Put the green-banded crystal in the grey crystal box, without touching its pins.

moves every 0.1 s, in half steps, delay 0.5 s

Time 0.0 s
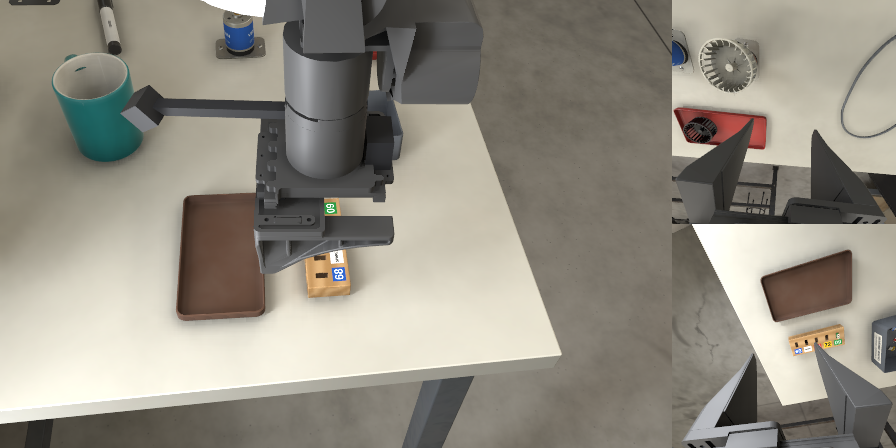C552 R491614332497600500495500600075 L484614480499600500495500600075

hold
R501500506500490498500
R505502515501476494496
R508502522501464494500
R509500528499456494495
R508500530499454496500
R508500532501454496495
R508500530500454498500
R510502531500454498495
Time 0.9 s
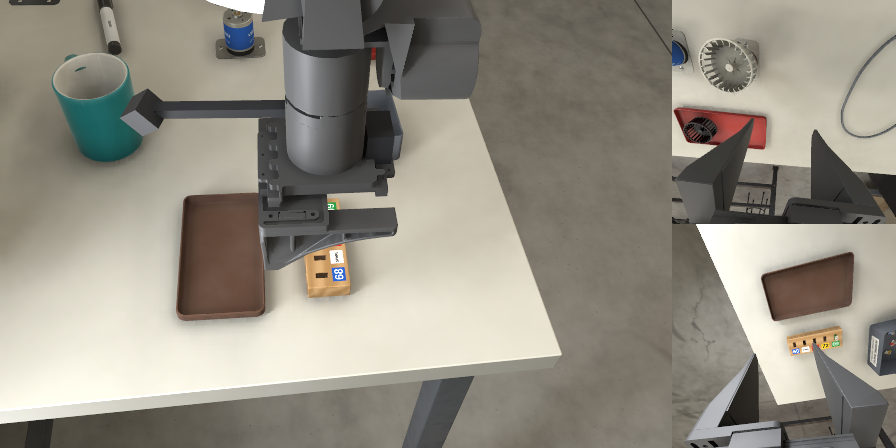C552 R492614334499600501484499599071 L484614480499600500495500600075

R512504531500454498500
R512504531500454498494
R513504529498454498500
R512506531498454498495
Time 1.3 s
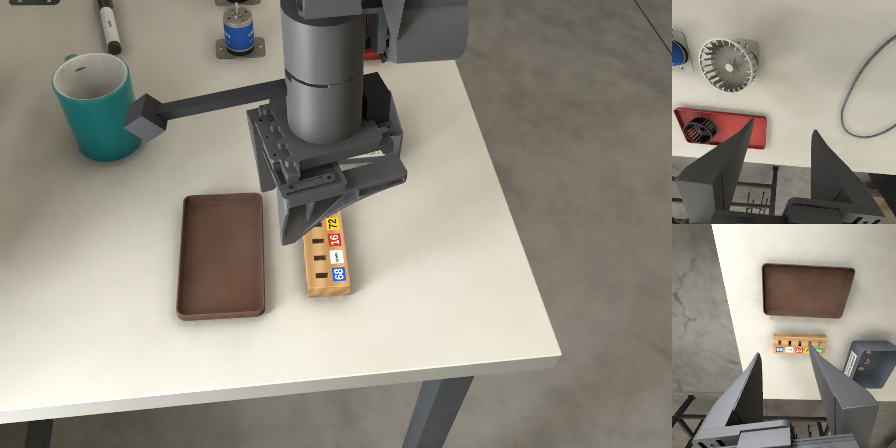C552 R493615339501600501461500592061 L484614480499600500495500600075

R512506531500454500500
R512508531500454500495
R513508529500454500500
R511510529500454500495
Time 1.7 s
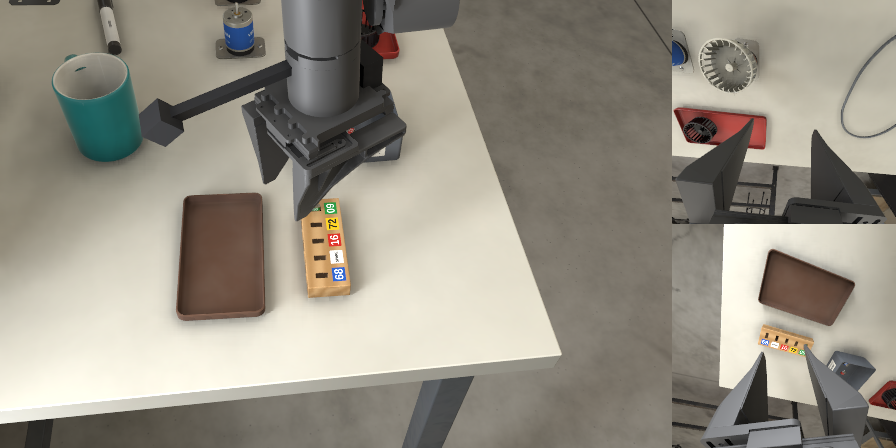C552 R495615344502600501435500576050 L484614480499600500495500600075

R511512529500454500500
R511514529500454500495
R509516526500452498500
R509520524500454498496
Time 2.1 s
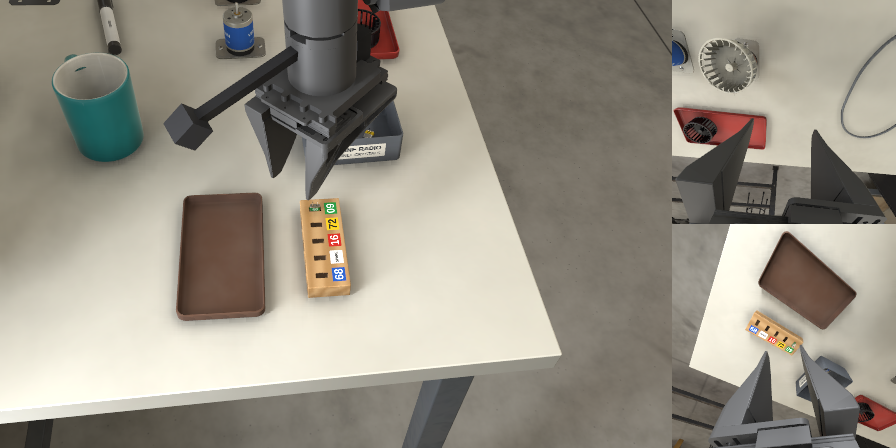C552 R496616349501600501419500558040 L484614480499600500495500600075

R506526522500454500500
R504526519502454500500
R501528515502454498500
R500530508502454498500
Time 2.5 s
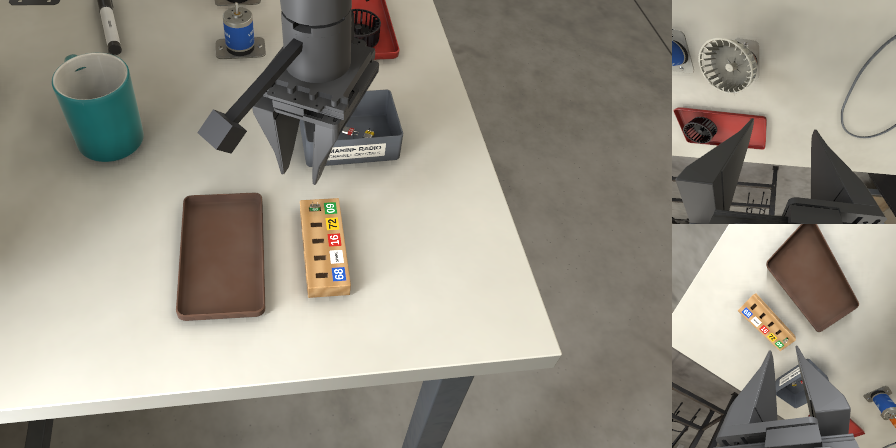C552 R498618354502600501405501531030 L484614480499600500495500600075

R499522506500462498500
hold
hold
hold
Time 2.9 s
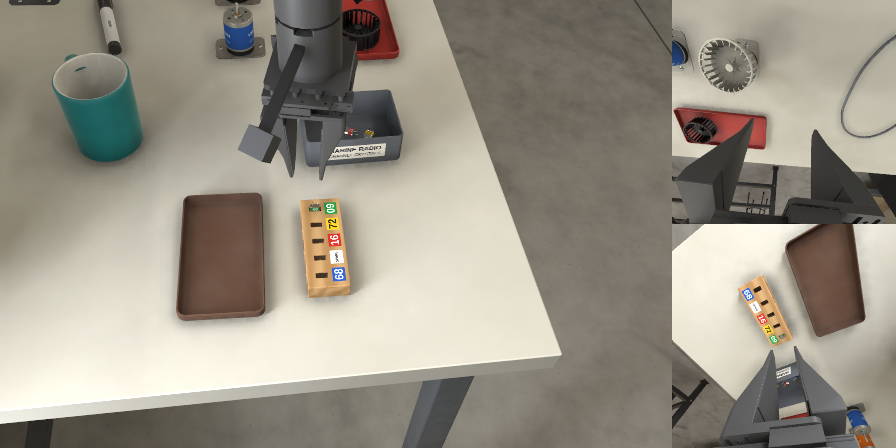C552 R499623357501600502400501504026 L484614480499600500495500600075

R502500502
R507508504500496500500
R511518506498492502500
R513526509
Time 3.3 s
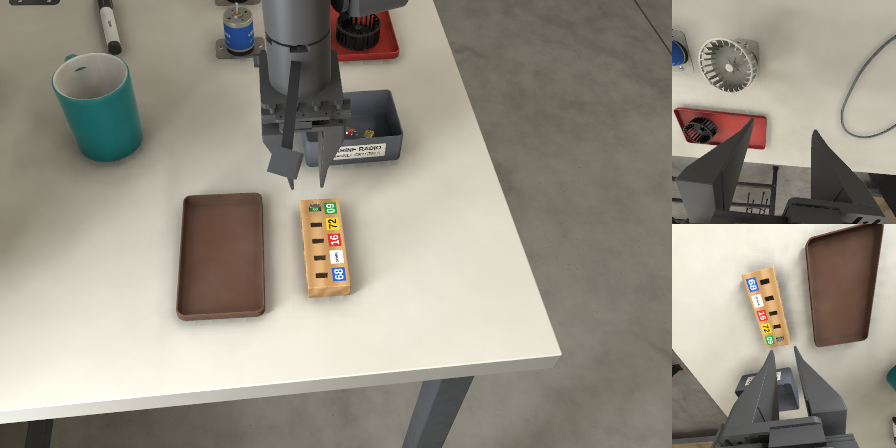C552 R499626357501600502401501488026 L484614480499600500495500600075

R513528507498496502500
hold
R507508504
hold
hold
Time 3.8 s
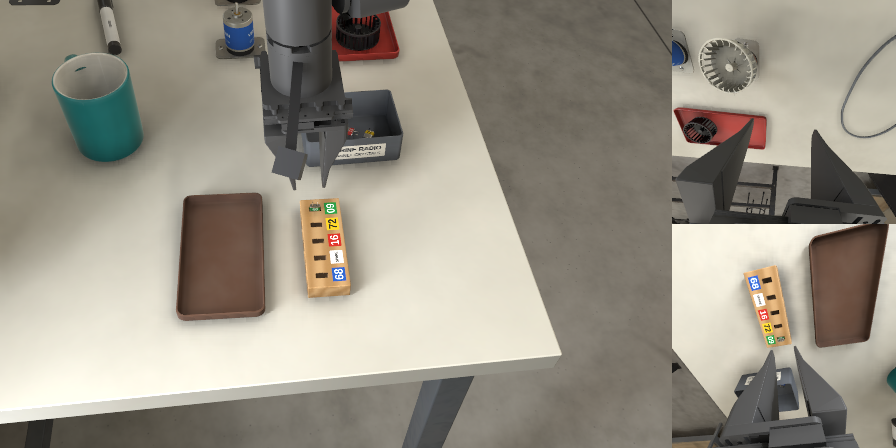C552 R500627357501600502401501486026 L484614480499600500495500600075

R506516501
R506530499500500500500
R502534498
R498530498
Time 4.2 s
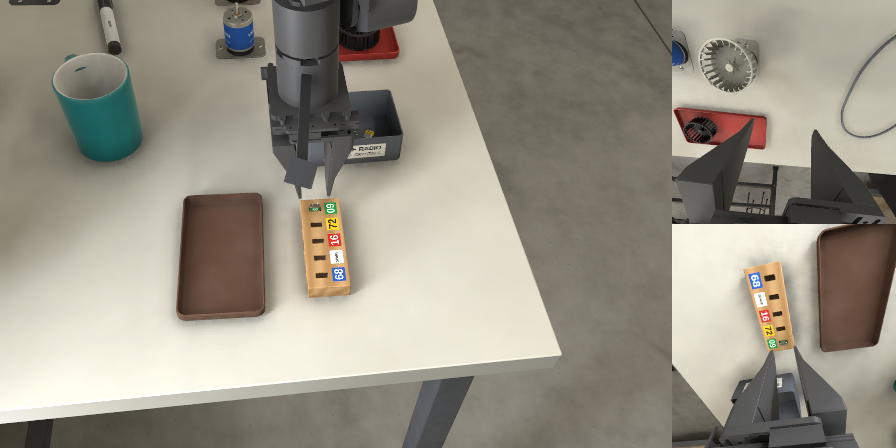C552 R501630358500600501401500485026 L484614480499600500495500600075

R498520498
hold
R500508498
hold
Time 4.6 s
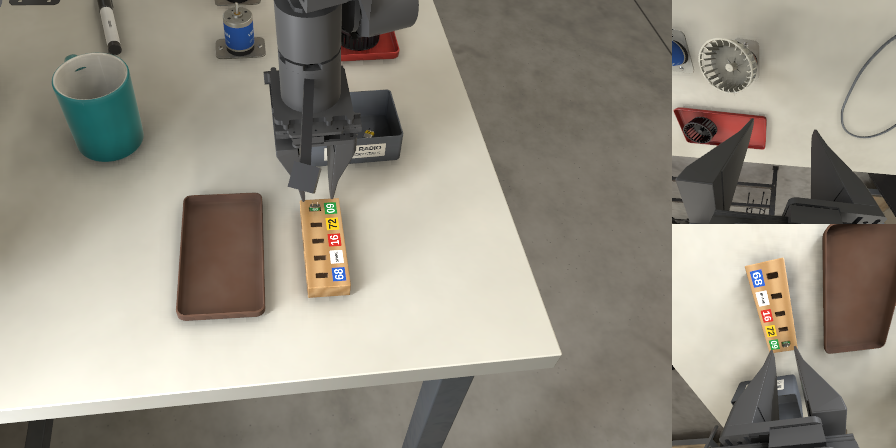C552 R502632358500600501401500485026 L484614480499600500495500600075

hold
R499510496
R497514495498500500497
hold
R499508496500500502497
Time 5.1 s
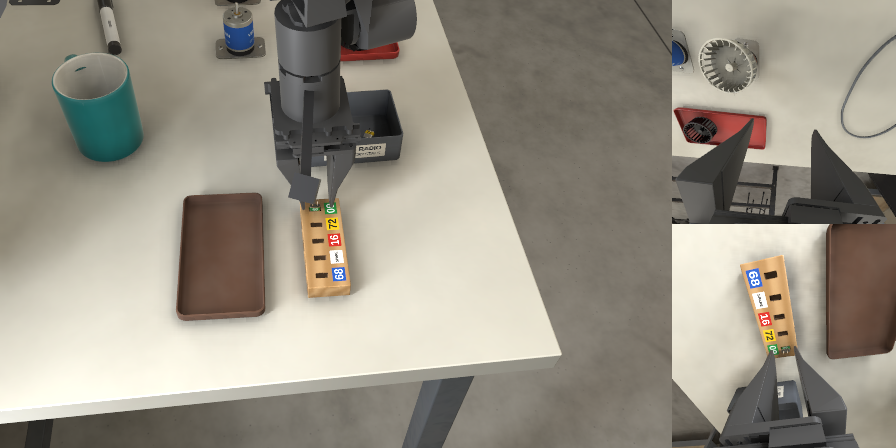C552 R502635358500600501401500485026 L484614480499600500495500600075

hold
R500504500500500500497
hold
R500504498500500500497
hold
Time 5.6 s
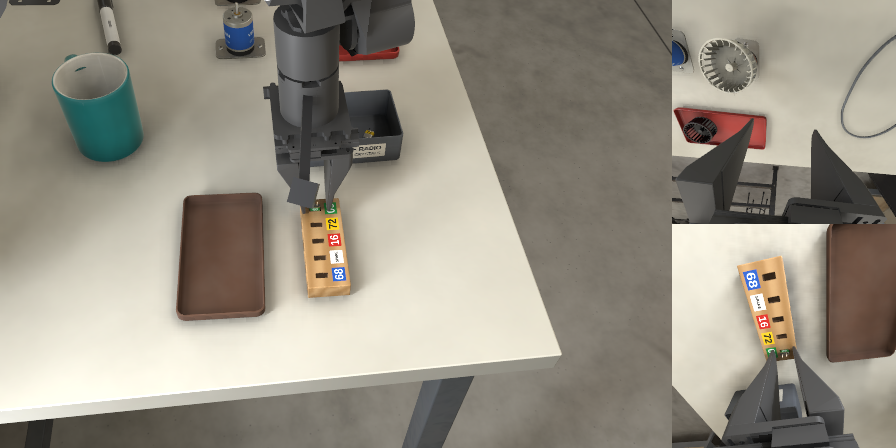C552 R501636358500600501401500485023 L484614480499600500495500600075

R501504496500500500497
hold
R498504500500500500497
hold
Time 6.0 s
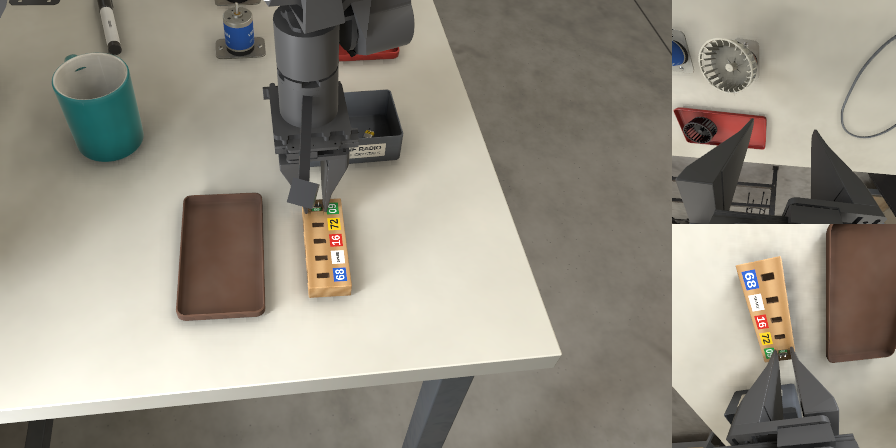C552 R501636358500600501401500485017 L484614480499600500495500600075

hold
hold
R498488500
R500466502
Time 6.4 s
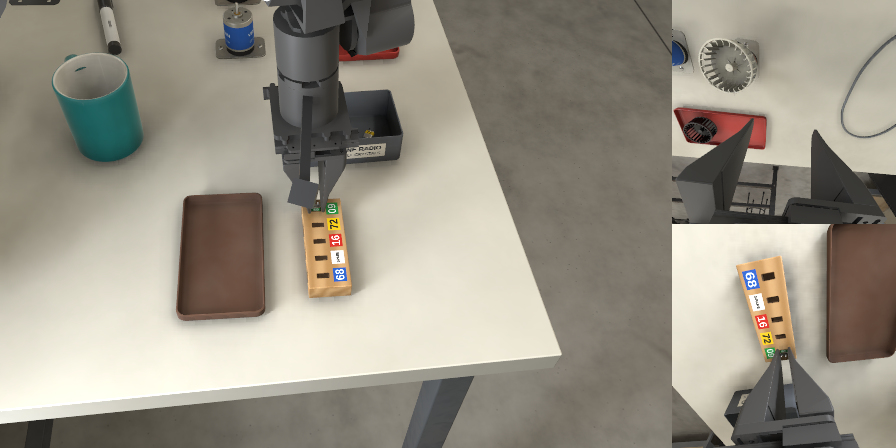C552 R502636358501600501401501485010 L484614480499600500495500600075

R503438505
R509420516
R516418542
R523430570
R527460591503500496500
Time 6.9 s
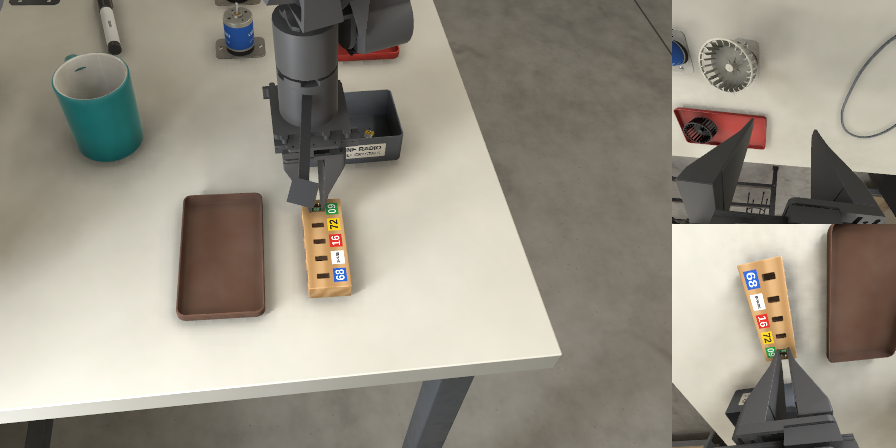C552 R501635358500600501401500484010 L484614480499600500495500600075

R529486600504500493500
R529504600506500491500
R530514596506500489500
R524526574
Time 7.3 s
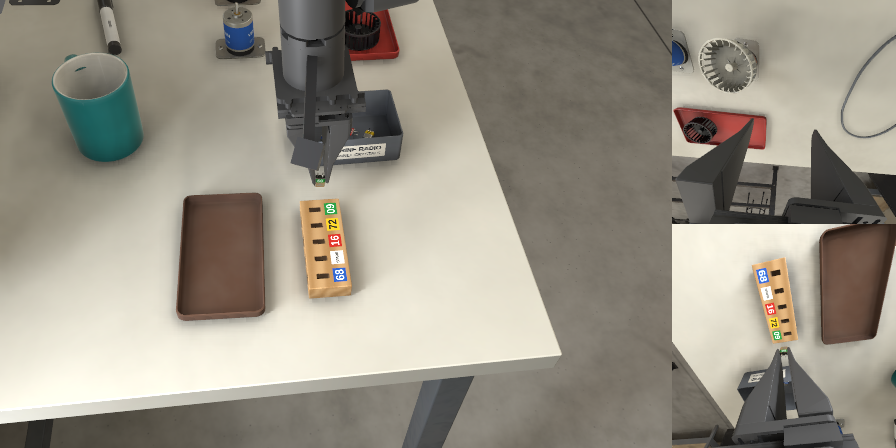C552 R503624360501600501401501485010 L484614480499600500495500600075

R514534552
R507530528
hold
R505506505500500500500
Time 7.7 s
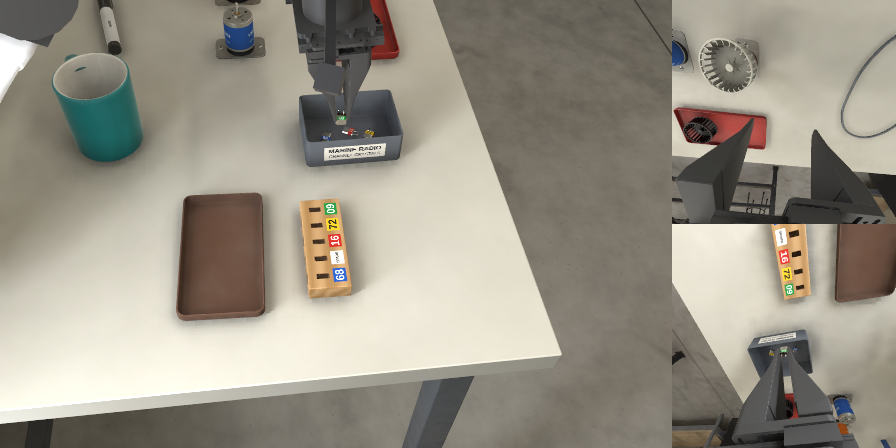C552 R509619379505600504401506485010 L484614480499600500495500600075

hold
hold
R499524494495500505500
R499544484492500511500
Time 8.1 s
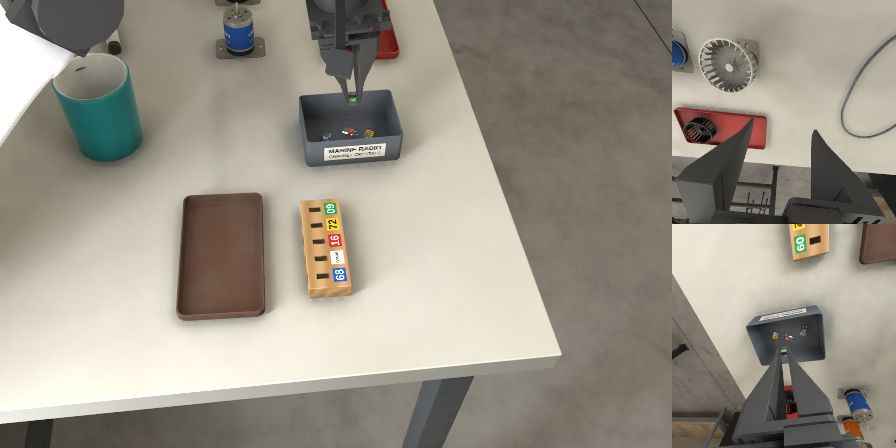C552 R511624386507600505401508485010 L484614480499600500495500600075

R497558483491500513500
R499560484492500511500
R500554488495500507500
R501548494
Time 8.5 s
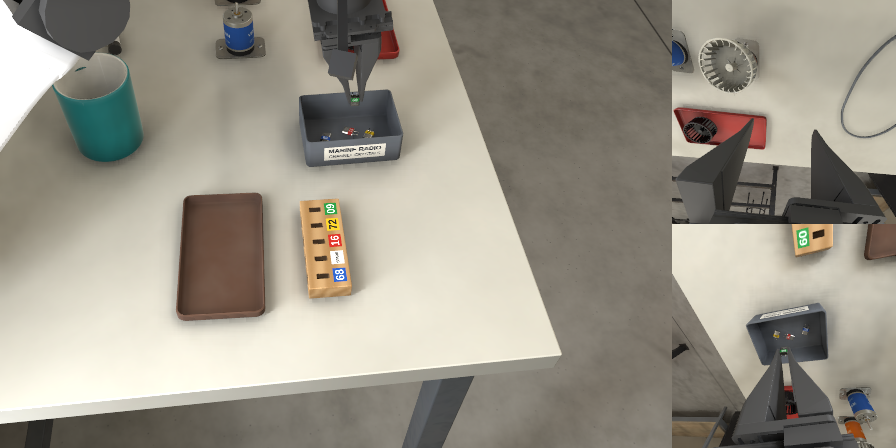C552 R512624387508600506401508485010 L484614480499600500495500600075

R501538496
R501530496
R499520496
hold
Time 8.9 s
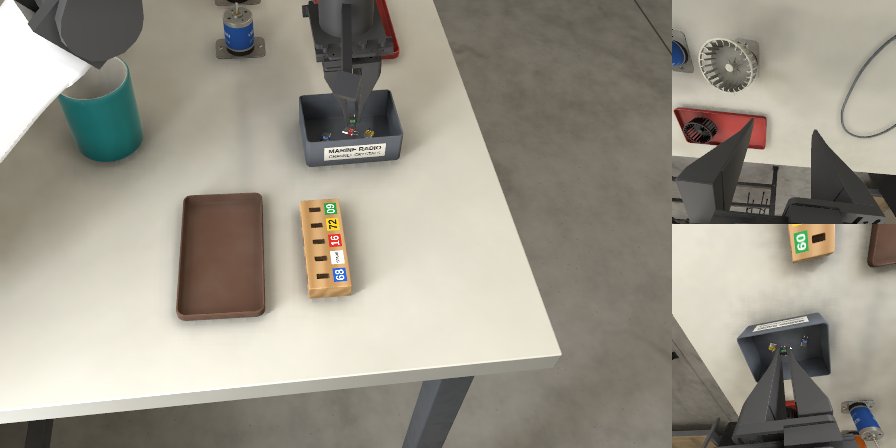C552 R512632385502600502401502485010 L484614480499600500495500600075

hold
R501510496498500502513
hold
hold
